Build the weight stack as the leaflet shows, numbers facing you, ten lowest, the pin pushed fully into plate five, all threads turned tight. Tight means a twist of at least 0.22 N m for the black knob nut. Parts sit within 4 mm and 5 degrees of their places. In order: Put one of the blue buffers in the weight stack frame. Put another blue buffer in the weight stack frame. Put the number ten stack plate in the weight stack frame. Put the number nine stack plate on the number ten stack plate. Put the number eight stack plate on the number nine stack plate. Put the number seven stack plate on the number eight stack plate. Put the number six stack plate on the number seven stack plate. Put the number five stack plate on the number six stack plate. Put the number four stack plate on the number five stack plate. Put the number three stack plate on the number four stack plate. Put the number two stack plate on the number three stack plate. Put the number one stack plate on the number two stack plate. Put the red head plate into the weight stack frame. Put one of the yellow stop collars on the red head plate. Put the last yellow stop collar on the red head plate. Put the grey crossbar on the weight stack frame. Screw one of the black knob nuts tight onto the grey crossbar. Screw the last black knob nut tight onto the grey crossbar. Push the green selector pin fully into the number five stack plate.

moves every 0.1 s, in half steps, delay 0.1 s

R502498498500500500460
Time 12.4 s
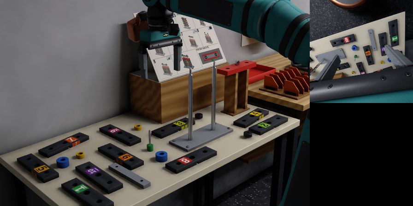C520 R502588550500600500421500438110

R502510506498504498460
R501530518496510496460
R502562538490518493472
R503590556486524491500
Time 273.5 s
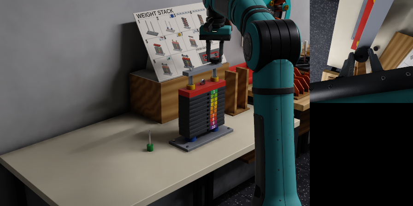C520 R552605640500600500405500533033

R500496498500566498500
R500496498500560498500
R500496498500558498500
R500496498500558498500
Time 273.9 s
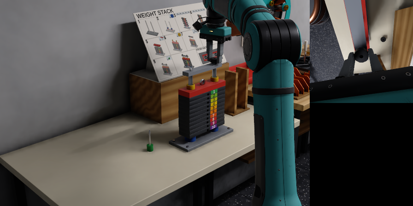C520 R552605640500600500431500572033

R500496498500556500500
R500496498500556500500
R500496498500556498500
R500496498500556498500
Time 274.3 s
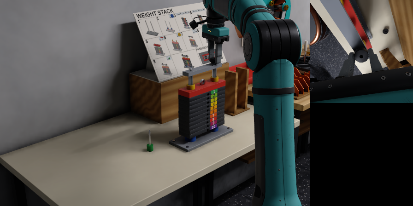C520 R552605640500600500459500591033

R500496498500558500500
R500496498500556500500
R500496498500500500500
hold
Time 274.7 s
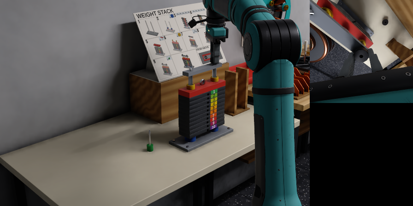C520 R552605640500600500492500600033

hold
hold
hold
R498498498500502500504
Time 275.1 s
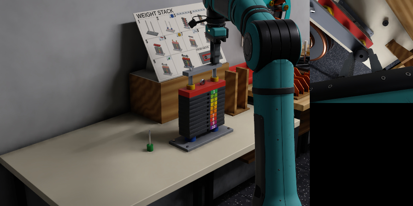C520 R552605640500600500484500599032

R498498498500520500500
R498498498500540500500
R498498498502556500500
R500498498502560500500
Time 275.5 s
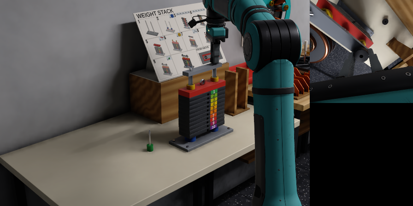C520 R552605640500600500493500600032

R500498498500544500500
R500498498500526500500
hold
hold
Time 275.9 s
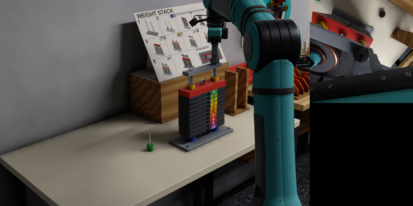C520 R552605640500600500519500598033

hold
R498496498500502500512
hold
hold
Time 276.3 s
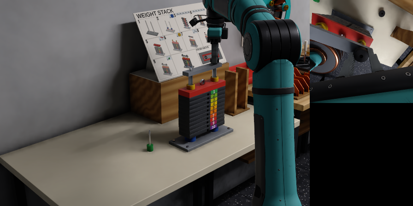C520 R552605640500600500520500598034

hold
hold
R500498496
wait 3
R500472498502498500500
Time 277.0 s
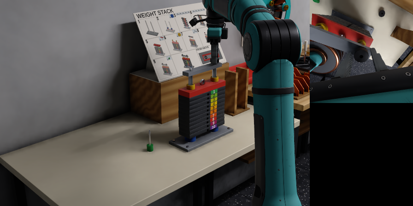C520 R552605640500600500521500598044

R500446500502494500497
R502422508500478498500
R501416518498460494500
R500418530500440492500
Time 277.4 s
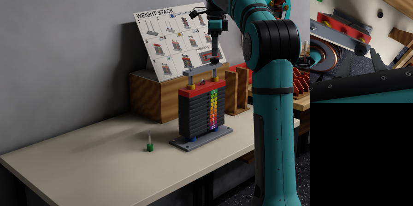C520 R552596641501600500514500599041

R500424536501428490500
R502438540503420490500
R501460546503418488500
R499488550505418488500
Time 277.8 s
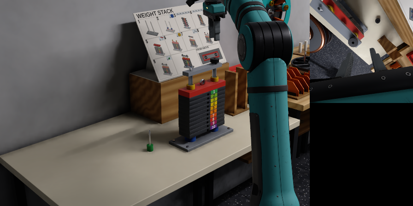C520 R553584648506600502472500596041

R497512552507418488500
R497532552509420490500
R497544554510420493500
R497552556510420493500
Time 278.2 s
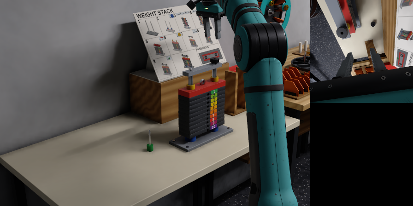C520 R552587657510599509430500571041

R497556558512418493500
R495558556512418495500
R493558554514418497500
R491562552516420499500
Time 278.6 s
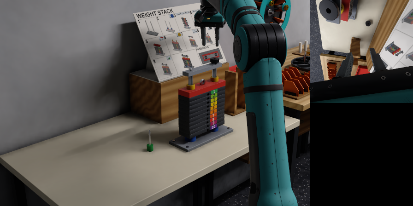C520 R551597668506598520405500530041

R491564548518420499500
R489570543520420501500
R488576537520420503500
R486584531522422507500
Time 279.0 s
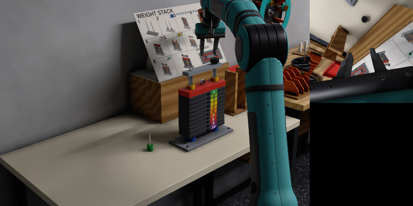C520 R550609676495595529402500482041

R483588525523422511500
R481596519523424515500
R481602511525424519500
R478614501525426523500
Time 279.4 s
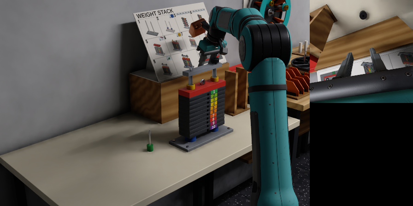C520 R547624681474590534420500439041

R479620491524428527500
R477622481520432531500
R479618477518438533500
R483596477512450529500
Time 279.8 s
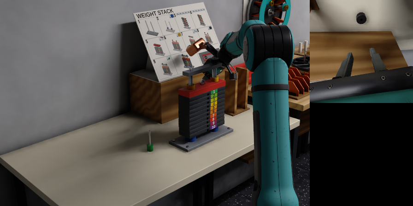C520 R543645680447580529453500412041

R487572481509462523500
R491538485
R496516492502490506500
hold
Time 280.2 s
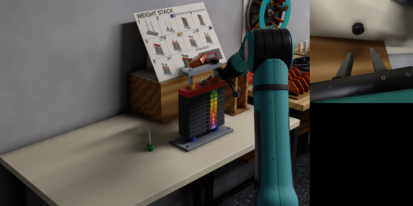C520 R541658677433571520472501404041

hold
hold
hold
hold
R500526496
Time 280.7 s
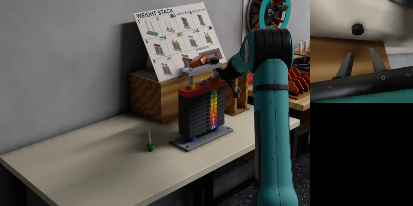C520 R541658677432571520473500404041

R500554496
R498578496
R498580496
R500566496498500500500
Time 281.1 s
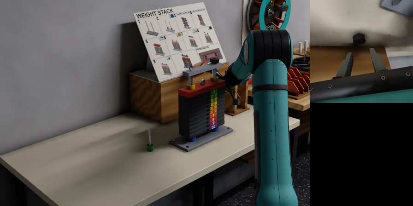C520 R541667677432571520473500404041

R500546496
R500524496
hold
R500500498
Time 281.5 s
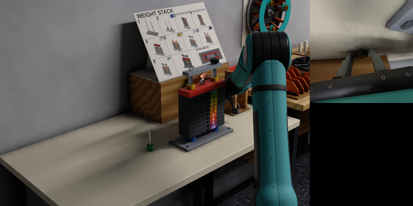C520 R541675677432571519473499404041

R500498498500500500460
hold
hold
hold
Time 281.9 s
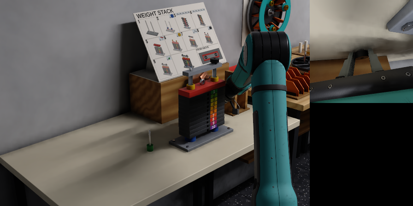C520 R541675677432571519473499404032

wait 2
R500474498
R500448496500498498500
R498414492500492492500
R499392486499488488500
R497372480497482482500
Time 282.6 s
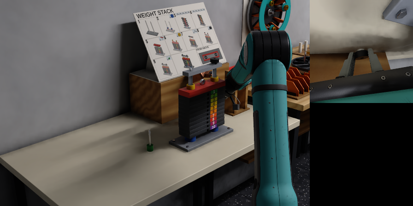C520 R541669676433572518474499403032

R497358476495480480500
R498352474495476478500
R498348474497476478500
R498350472497476478500
